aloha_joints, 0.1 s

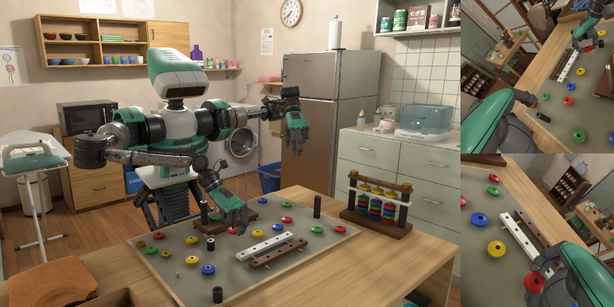R joints 103 44 -100 103 63 -54 48, 575 -84 69, 0 1 -100, 93 37 1, 31, tips 15 23 124, 24 68 126, 6 69 125, -10 40 63, -21 39 56. L joints 113 80 -80 117 97 -73 10, 474 267 243, 0 0 -100, -87 49 0, 96, tips 15 12 123, 24 -105 124, 6 -106 125, -10 -40 67, -21 -39 59. Torso joints 207. Base. Camera 1298 -607 557, -78 56 -27, 59 81 -2
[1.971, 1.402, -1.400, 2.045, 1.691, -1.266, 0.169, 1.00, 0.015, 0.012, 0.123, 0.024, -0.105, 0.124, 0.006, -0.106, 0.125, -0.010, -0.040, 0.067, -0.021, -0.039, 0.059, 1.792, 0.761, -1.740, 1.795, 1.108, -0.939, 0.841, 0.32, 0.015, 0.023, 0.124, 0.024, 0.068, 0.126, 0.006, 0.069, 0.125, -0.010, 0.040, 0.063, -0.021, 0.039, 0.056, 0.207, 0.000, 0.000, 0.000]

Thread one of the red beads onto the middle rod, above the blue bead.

[1.972, 1.402, -1.399, 2.045, 1.692, -1.268, 0.169, 1.00, 0.015, 0.012, 0.123, 0.023, -0.106, 0.124, 0.006, -0.106, 0.125, -0.010, -0.040, 0.067, -0.021, -0.039, 0.059, 1.877, 0.788, -1.696, 1.899, 1.198, -1.020, 0.818, 0.17, 0.016, 0.038, 0.121, 0.023, 0.059, 0.124, 0.006, 0.061, 0.123, -0.010, 0.040, 0.060, -0.020, 0.040, 0.054, 0.206, 0.000, 0.000, 0.000]
